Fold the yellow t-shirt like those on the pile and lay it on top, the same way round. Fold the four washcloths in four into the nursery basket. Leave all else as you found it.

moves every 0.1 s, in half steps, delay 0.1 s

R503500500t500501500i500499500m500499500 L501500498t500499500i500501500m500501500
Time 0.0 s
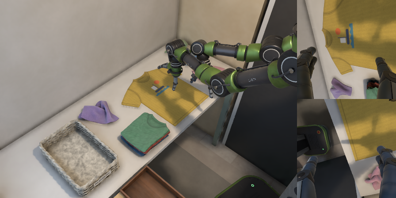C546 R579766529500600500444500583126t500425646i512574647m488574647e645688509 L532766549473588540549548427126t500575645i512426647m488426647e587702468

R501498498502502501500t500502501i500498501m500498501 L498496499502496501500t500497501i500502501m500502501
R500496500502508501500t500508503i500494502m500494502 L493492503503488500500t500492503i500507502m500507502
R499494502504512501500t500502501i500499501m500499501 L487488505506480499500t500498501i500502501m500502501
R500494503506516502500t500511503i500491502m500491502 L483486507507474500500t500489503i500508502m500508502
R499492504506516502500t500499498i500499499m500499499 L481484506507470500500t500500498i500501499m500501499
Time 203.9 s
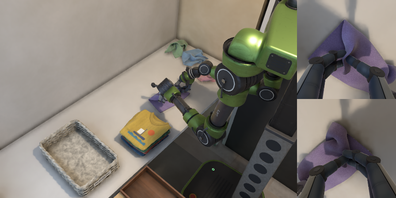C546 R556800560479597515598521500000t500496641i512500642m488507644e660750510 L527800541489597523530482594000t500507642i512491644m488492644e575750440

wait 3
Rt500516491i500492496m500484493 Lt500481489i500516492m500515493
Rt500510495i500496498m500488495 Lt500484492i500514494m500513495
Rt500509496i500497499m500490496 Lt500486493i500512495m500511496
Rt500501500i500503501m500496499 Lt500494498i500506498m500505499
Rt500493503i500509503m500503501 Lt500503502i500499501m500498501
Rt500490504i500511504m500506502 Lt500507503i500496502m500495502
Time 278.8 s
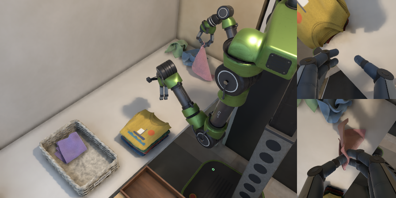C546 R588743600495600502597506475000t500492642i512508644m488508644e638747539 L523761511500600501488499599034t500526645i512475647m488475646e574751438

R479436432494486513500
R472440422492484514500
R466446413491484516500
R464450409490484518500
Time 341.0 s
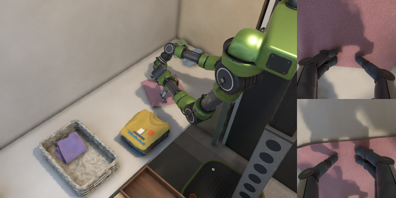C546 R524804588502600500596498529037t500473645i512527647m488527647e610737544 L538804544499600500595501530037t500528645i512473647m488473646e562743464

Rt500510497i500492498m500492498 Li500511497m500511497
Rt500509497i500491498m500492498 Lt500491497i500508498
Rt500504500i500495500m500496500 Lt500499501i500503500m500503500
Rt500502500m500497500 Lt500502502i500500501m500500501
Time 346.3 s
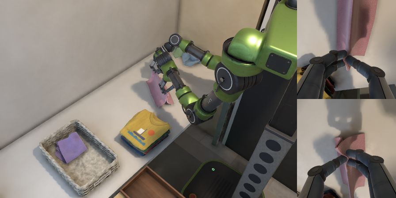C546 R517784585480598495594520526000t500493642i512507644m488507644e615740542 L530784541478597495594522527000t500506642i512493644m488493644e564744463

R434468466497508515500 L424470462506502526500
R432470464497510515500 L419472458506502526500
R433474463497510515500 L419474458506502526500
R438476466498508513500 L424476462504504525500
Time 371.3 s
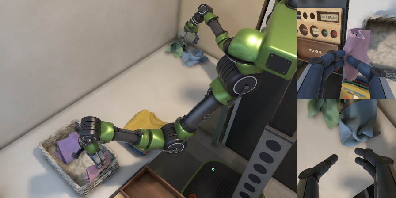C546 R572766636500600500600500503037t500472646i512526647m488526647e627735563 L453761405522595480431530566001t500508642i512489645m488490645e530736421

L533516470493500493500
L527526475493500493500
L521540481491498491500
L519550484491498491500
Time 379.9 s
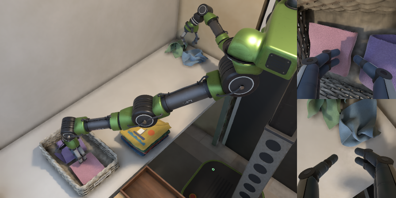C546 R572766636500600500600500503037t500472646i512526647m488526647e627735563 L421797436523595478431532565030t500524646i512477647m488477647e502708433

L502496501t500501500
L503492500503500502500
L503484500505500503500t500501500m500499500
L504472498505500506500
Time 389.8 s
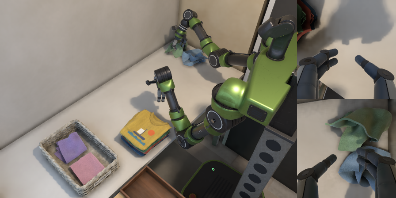C546 R558786654499598517574489566043t500469646i512530647m488530647e611758585 L523787533500600500497500600037t500527646i512473647m488473647e557793465

R504556512481472496500
R505556511481474496500
R503552510485478497500
R504544505488484499500
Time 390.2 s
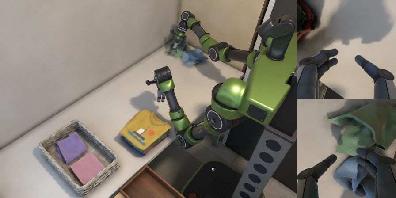C546 R558795656500600507564494577043t500469646i512529647m488529647e610748590 L523787533500600500497500600037t500527646i512473647m488473647e557793465

R504536501
R504528498
R501522498500498500500
R501520498i500499499
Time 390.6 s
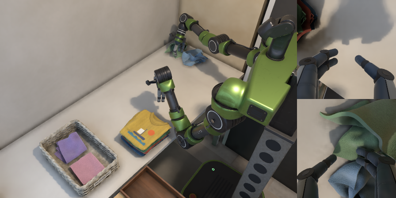C546 R559801657500600502558498581043t500469646i512529647m488529647e609739594 L523787533500600500497500600037t500527646i512473647m488473647e557793465

R501518498
R501516498
R502514497m500500499
R501514496
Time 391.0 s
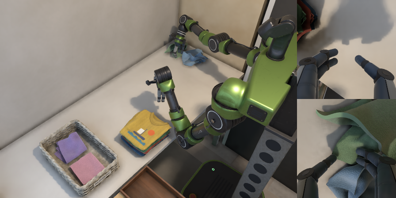C546 R559803658501600502558498582042t500469646i512528646m488529647e609737595 L523787533500600500497500600037t500527646i512473647m488473647e557793465

hold
Ri500501501
Rt500501500
Ri500501502m500501501
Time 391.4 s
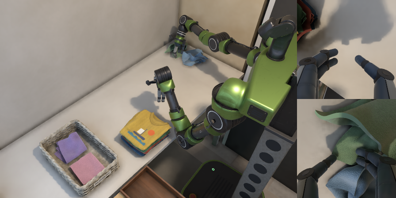C546 R559804658501600503558497581042t500470646i512528646m488529646e609737595 L523787533500600500497500600037t500527646i512473647m488473647e557793465

hold
Rt500501499
Rt500502499i500499501m500499501
Rt500506499i500497500m500497500
Rt500510498i500494499m500494499
Rt500512497i500491498m500491498
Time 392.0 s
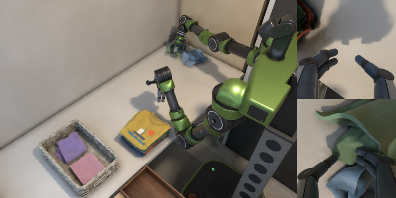C546 R559804658501600503558497581037t500474645i512527646m488528646e609737595 L523787533500600500497500600037t500527646i512473647m488473647e557793465

Rt500510497i500491498m500491498
Rt500505499i500493500
Rm500497501
Rt500498501i500499501m500500501
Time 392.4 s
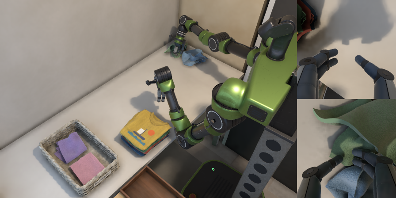C546 R559804658501600503558497582018t500484642i512520644m488519644e609737595 L523787533500600500497500600037t500527646i512473647m488473647e557793465

Rt500498501i500499501
Rt500498501
Rt500500501m500500501
Rt500504499i500495500m500496500
Rt500510496i500491498m500492498
Rt500514494i500487497m500488497
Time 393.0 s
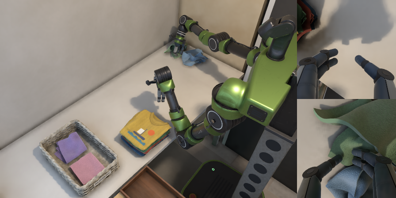C546 R559804658501600503558497582019t500483643i512519645m488519645e609736595 L523787533500600500497500600037t500527646i512473647m488473647e557793465

Rt500513495i500488497m500488497
Ri500491498
Rt500504500i500495500
Rt500501501i500498501m500496500
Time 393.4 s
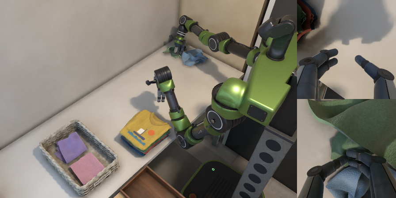C546 R559805658501600503558497582000t500496639i512507642m488510643e609737595 L523787533500600500497500600037t500527646i512473647m488473647e557793465

Rt500500501i500500501m500497500
Rt500500501i500500501m500497500
hold
Rt500501501i500499501m500497500
Rt500504499i500497500m500495499
Rt500508497i500494498m500491497
Rt500510495i500491497m500489496
Rt500510495m500488496
Rt500513493i500489495m500486494
Rt500518489i500486493m500481492
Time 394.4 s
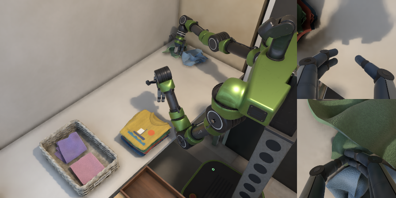C546 R559804658501600503558498582000t500498640i512503643m488508644e609736595 L523787533500600500497500600037t500527646i512473647m488473647e557793465

Rt500519488i500485492m500481491
Rm500480490
Ri500485492
Rt500518488
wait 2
R502500494500502500500
R501492491501504498500t500516490i500488493m500482491
R498480489502508497500t500511494i500492496m500486494
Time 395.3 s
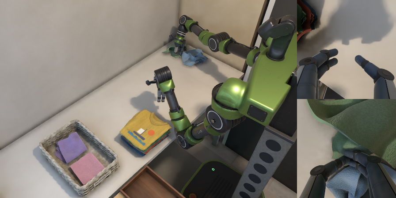C546 R559804657501600503558498581000t500499640i512502643m488507644e609737595 L523787533500600500497500600037t500527646i512473647m488473647e557793465

R498468486505510496500t500508496i500494497m500490496
R498464486508508496500t500504499i500497499m500494498
R498468486508504496500t500495503i500504502m500501501
R493478483510498497500t500489505i500508503m500506502
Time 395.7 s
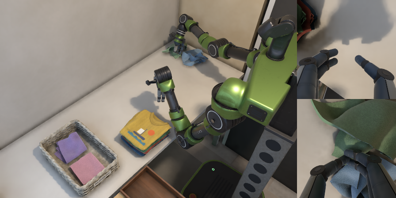C546 R558800656503600505561494579000t500498641i512504643m488505644e609745592 L523787533500600500497500600037t500527646i512473647m488473647e557793465

R489488478510496497500t500488505i500509503m500508503
R487494476512492496500t500491503m500506502
R486496478515492496500t500495501i500504501m500504501
R484496481520490497500i500502500m500502500
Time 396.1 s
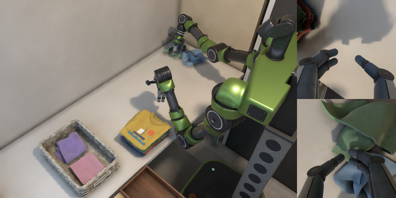C546 R557798653504599511559489580008t500487646i512512647m488512647e609751588 L523787533500600500497500600037t500527646i512473647m488473647e557793465

R482496485522488496500t500498500i500502500m500502500
R482496487527484497500
R481494489530482499500t500498500i500502500m500502500
R481494489534476500500
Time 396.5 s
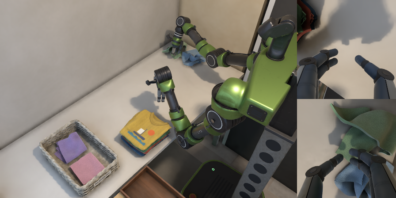C546 R554797652505597523554478582013t500484646i512514647m488514647e607757583 L523787533500600500497500600037t500527646i512473647m488473647e557793465

R481492489536474498500t500498500i500502500m500502500
R480490491537470496500i500502500m500502500
R479490492537468496500t500498500i500502500m500502500
R477490494535466493500
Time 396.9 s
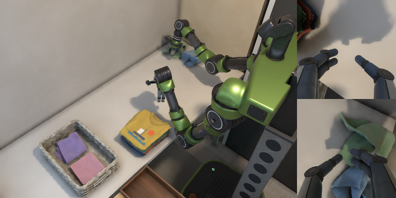C546 R551796651501591541542463583017t500482646i512516647m488516647e606764577 L523787533500600500497500600037t500527646i512473647m488473647e557793465

R479488495533466491500t500498500i500502500m500502500
R479488495531466490500
R479488495528466488500t500498500i500502500m500502500
R481488496526466487500
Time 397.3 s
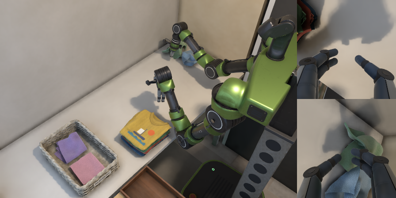C546 R547794651496583555525447581020t500480646i512518647m488518647e605769572 L523787533500600500497500600037t500527646i512473647m488473647e557793465

R479486495525466486500t500498500i500502500m500502500
R482488495524466483500
R482488495523464482500t500498500i500502500m500502500
R483490496524464480500
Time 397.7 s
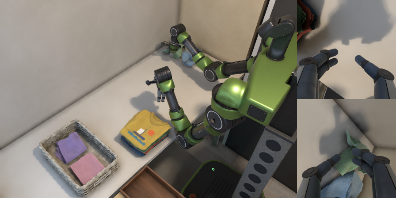C546 R544792650491576565506436576024t500478646i512520647m488520647e604771568 L523787533500600500497500600037t500527646i512473647m488473647e557793465

R485488497522464479500i500502500m500502500
R488490496522466479500t500499500
R488490496519466479500t500498500i500502500m500502500
R491492499517470480500
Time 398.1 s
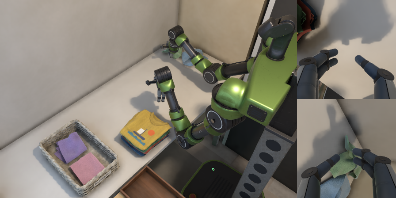C546 R541791650486569571485428567028t500477646i512522647m488522647e603772566 L523787533500600500497500600037t500527646i512473647m488473647e557793465

R491492499514472480500t500498500i500502500m500502500
R493492500513474482500
R494494501513476482500t500498500i500502500m500502500
R498494503512478484500
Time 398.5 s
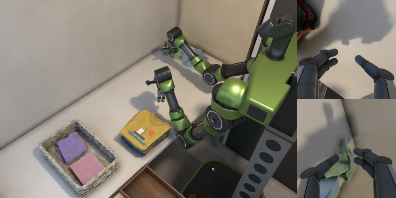C546 R540789650481565574468425558032t500475646i512524647m488524647e602773564 L523787533500600500497500600037t500527646i512473647m488473647e557793465

R500494507510480485500t500498500i500502500m500502500
R501496513511482488500
R503496517511484488500
hold
